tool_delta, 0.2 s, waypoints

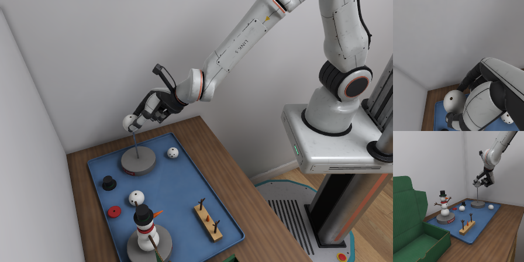R -203 602 708, -72 63 -29, -15 27 95, 33, tips 21 29 176, 21 103 178, 9 65 89, -15 61 79, -31 60 72. Base. Camera 814, 1 67 74, 100 -1 0

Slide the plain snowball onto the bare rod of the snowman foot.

R480508517500500500485t501518496i502481496m500500500r500501500l501500500 B500500500
